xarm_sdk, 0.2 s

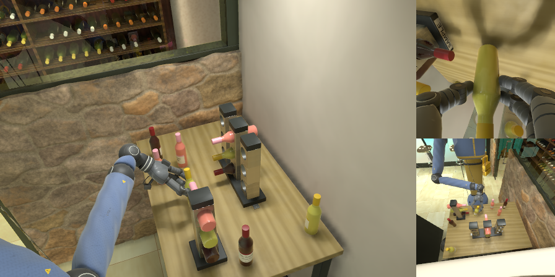R 811 13 122, 68 -26 -69, 9 96 -27, 39, tips 0 -31 176, 15 31 178, -15 32 177. Base. Camera 688 -831 1010, 20 77 -61, 95 -31 -8
arm.set_servo_cartesian([811.4, 13.1, 122.3, -158.4, 42.5, -170.5])
arm.set_gripper_position(220)
arm.move_thumb(0.0, -30.6, 176.1)
arm.move_index(15.2, 31.0, 177.8)
arm.move_middle(-15.2, 31.6, 177.4)
base.move(0.0, 0.0, 0.0)

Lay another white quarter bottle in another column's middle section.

arm.set_servo_cartesian([813.8, 31.2, 129.1, -150.9, 40.6, -158.5])
arm.set_gripper_position(139)
arm.move_thumb(0.0, -11.5, 169.6)
arm.move_index(15.2, 14.7, 173.7)
arm.move_middle(-15.2, 17.4, 173.8)
